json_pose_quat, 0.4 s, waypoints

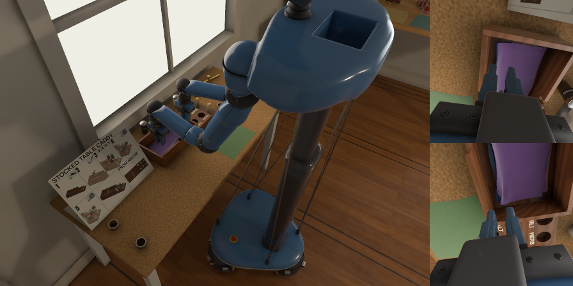R 536 -35 897, 0 0 -100, 100 -1 0, 17. L 539 170 897, -1 0 -100, 100 -1 -1, 17. Base. Camera -267 911 2050, 37 -57 -74, -83 -55 1
{"right": {"position": [0.536, -0.035, 0.897], "rotation": [0.002, -0.709, -0.705, 0.000], "gripper": 0.017}, "left": {"position": [0.539, 0.170, 0.897], "rotation": [0.001, -0.709, -0.705, 0.002], "gripper": 0.017}, "base": [0.000, 0.000, 0.000]}

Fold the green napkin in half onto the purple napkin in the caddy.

{"right": {"position": [0.528, -0.045, 0.895], "rotation": [0.003, -0.709, -0.705, 0.001], "gripper": 0.020}, "left": {"position": [0.530, 0.160, 0.895], "rotation": [-0.005, -0.709, -0.705, -0.001], "gripper": 0.020}}
